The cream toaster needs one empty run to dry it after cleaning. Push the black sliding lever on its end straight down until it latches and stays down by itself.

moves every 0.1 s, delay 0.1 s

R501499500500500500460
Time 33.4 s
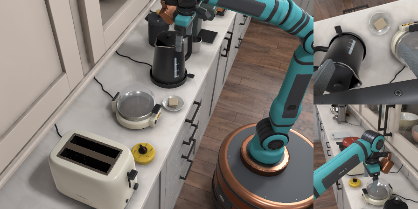C546 R527695526500600500462500408110

R499500493500500501460
R496502481500500504460
R491505465500501507460
R487507451500501510460
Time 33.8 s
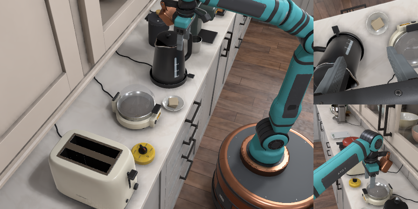C546 R526695523498600500462499408059

R484509442499502511460
R482509437499502512471
R482509436499502512500
R482510436499501512500
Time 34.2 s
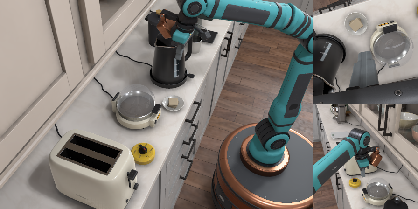C546 R520699503485599500460494408000

R482510437499501512500
R482510437498501513500
R482509436498501513500
R482509436498501513500
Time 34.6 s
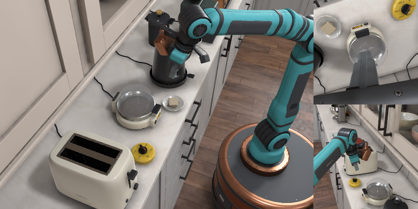C546 R513703481471596500460488409000

R482509436499502512500
R482509437499502512500
R482510437499502512500
R482509437499501513500
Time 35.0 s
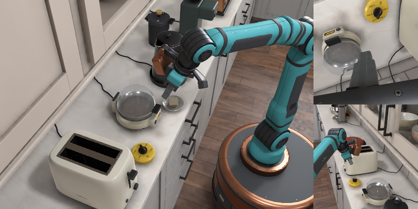C546 R507706459458591501460482410000

R482510437499501513500
R482509437499501513500
R482509437499501510500
R482509437499501508500
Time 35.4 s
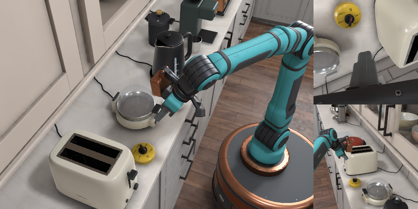C546 R500710437445584501462476411000

R481510437
R481510437
R484508445
R488506456
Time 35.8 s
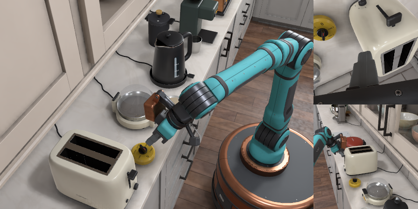C546 R493714415441581501462474411000

R493503473
R498500487
hold
hold
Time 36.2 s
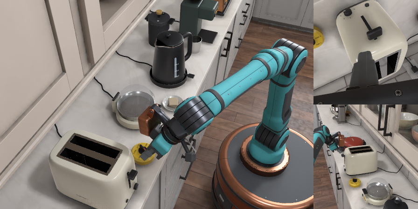C546 R490715405441581501462474411000

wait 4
R502497501
hold
hold
R502498501
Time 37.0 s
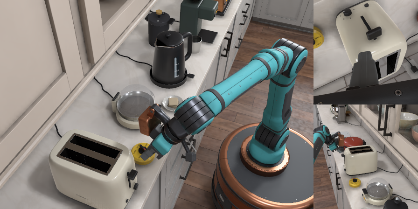C546 R491715405441581501462473411000

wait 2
R491501490
R481506481
R477517477
R481526482
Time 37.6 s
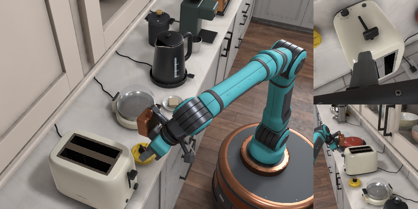C546 R488715402441581501462473411000

R491527491
R497526496
R501527499
R502528500
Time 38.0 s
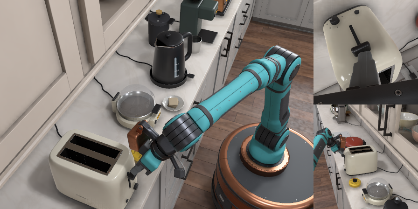C546 R483725397441581501462474411000

R502530501
R501530501
R501530501
R501527501
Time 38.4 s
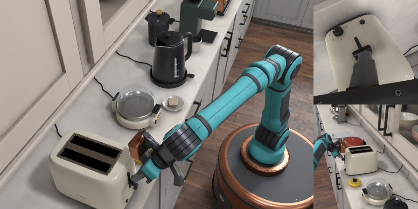C546 R483735397441581501462473411000

R501521500
R501514500
R502507501
hold
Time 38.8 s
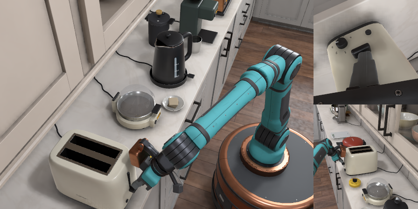C546 R483744397441581501462473411000

R502500501
hold
hold
R506491498
R512481496500500500540
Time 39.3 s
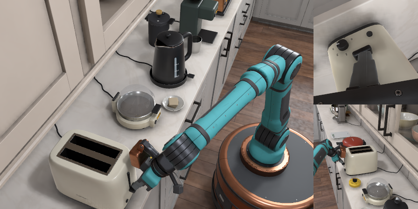C546 R483745397441581501462473411000

R523471491500500500540
R531465488500500500540
R539465485500500500540
R542466482500500500540
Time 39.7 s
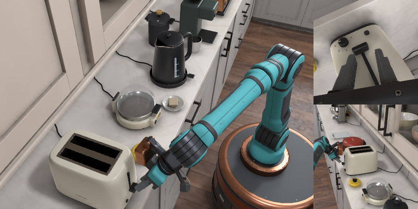C546 R489737395441581501462473411040

R542470483500500500540
R538474484500500500530
R526482490
hold
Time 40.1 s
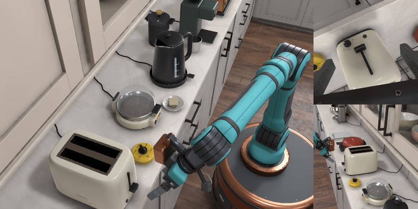C546 R503727389441581501462473411110

hold
hold
hold
hold
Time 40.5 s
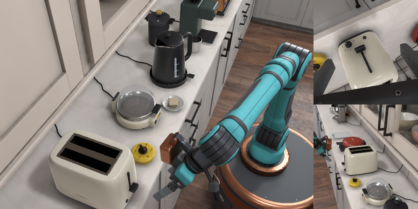C546 R506725387441581501462473411110

hold
hold
hold
hold
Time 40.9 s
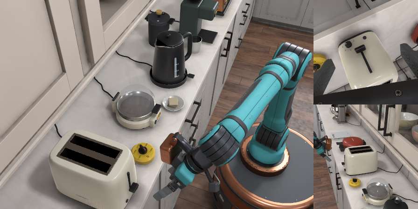C546 R506725387441581501462473411110

hold
hold
hold
hold
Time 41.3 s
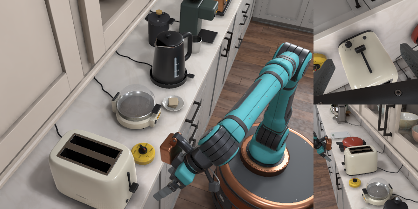C546 R506725387441581501462473411110

done
